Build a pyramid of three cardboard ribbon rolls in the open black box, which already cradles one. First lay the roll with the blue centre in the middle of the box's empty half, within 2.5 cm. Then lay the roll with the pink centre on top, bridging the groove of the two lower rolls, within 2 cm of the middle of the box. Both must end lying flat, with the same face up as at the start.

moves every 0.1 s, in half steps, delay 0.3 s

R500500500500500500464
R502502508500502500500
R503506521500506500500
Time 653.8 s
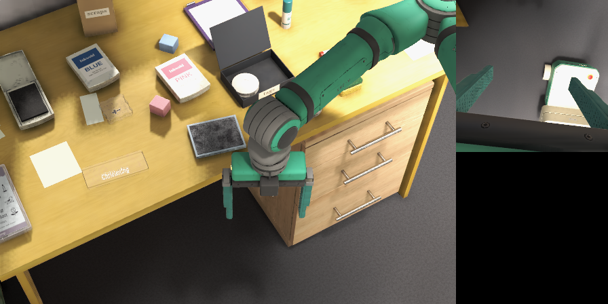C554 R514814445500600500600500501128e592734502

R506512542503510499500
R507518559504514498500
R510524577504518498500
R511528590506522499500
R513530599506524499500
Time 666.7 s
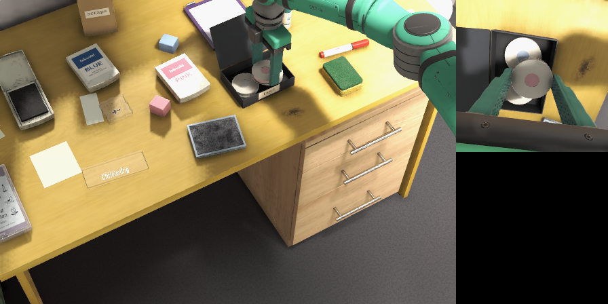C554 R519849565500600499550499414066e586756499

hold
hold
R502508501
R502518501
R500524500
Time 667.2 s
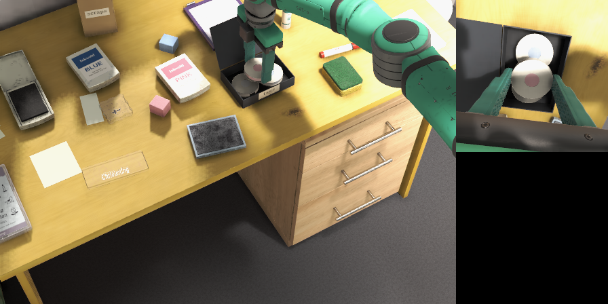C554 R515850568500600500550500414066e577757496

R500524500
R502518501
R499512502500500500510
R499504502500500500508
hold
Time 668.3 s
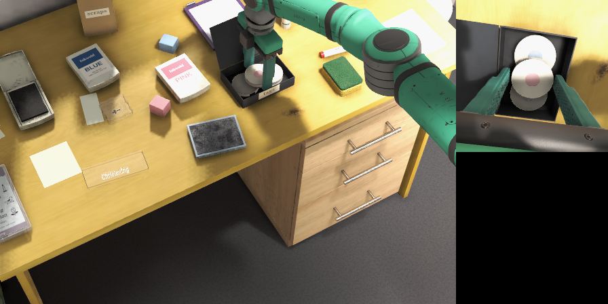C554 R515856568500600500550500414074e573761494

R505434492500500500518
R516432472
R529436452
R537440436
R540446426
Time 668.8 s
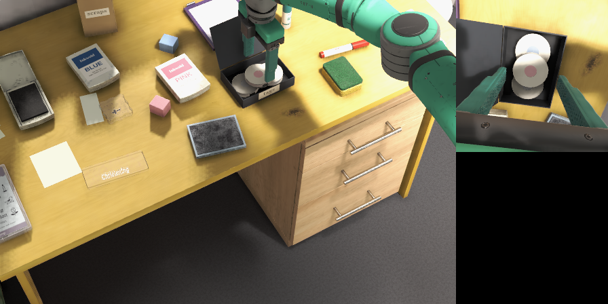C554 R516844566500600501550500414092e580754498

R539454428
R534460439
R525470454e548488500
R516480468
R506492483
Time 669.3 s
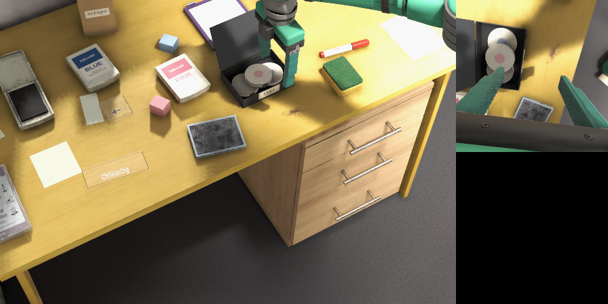C554 R525830549500600501550501414092e608743503

hold
hold
hold
hold
hold
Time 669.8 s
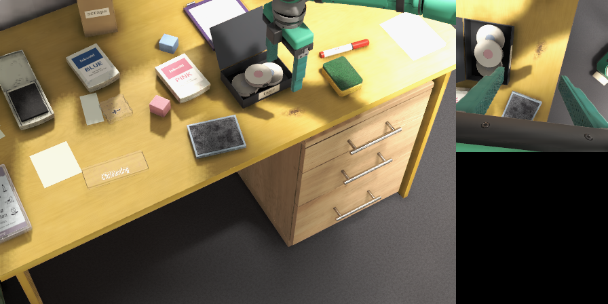C554 R528826544500600500550500414092e615741503

hold
hold
hold
hold
hold
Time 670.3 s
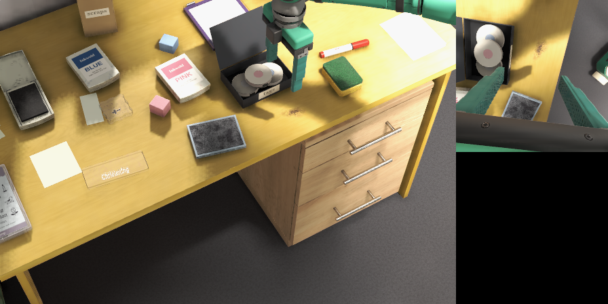C554 R528826544500600500550500414092e615741503

hold
hold
hold
hold
hold
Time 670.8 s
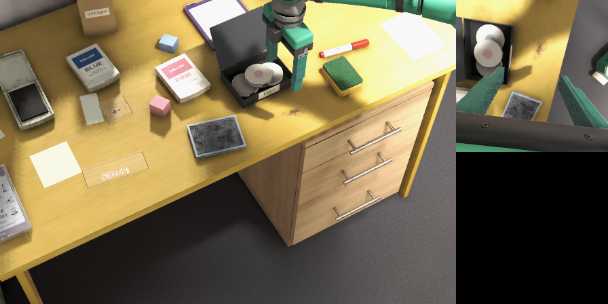C554 R528826544500600500550500414092e615741503

done
